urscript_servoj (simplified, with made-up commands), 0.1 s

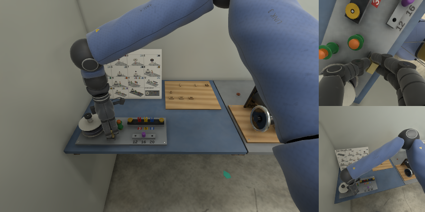R joints 113 3 -109 112 -63 18 -2, 561 175 67, -7 2 -100, -93 -36 6, 5, tips 0 -15 176, 15 7 176, -15 18 178. Torso joints 552. Base. Head -5 43. Camera 139 -9 593, 73 -7 -68, -9 -100 0
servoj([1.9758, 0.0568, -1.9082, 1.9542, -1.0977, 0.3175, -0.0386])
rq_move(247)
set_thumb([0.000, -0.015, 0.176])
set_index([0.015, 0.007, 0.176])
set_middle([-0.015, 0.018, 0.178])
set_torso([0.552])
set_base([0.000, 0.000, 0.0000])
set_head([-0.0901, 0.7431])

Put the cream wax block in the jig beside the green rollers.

servoj([1.9710, 0.0556, -1.9110, 1.9525, -1.0959, 0.3118, -0.0395])
rq_move(255)
set_thumb([0.000, -0.010, 0.174])
set_index([0.015, 0.006, 0.176])
set_middle([-0.015, 0.011, 0.176])
set_base([0.000, 0.000, -0.0002])
set_head([-0.0897, 0.7457])
